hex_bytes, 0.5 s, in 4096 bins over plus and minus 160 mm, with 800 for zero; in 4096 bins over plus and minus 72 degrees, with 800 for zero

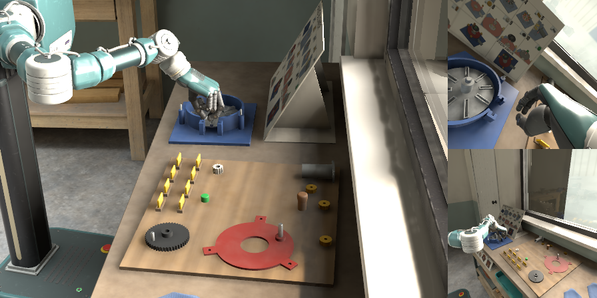R -69 817 1703, 1 100 0, 100 -1 -10, 3, tips 16 40 122, 23 58 124, 6 59 123, -10 40 65, -21 39 59. Base. Camera 906, -1 47 88, 100 3 0

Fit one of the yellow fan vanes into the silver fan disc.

3017D68FE800808858D4B7F57AC81E80482C80E8008258108008008007FF80080D800800800
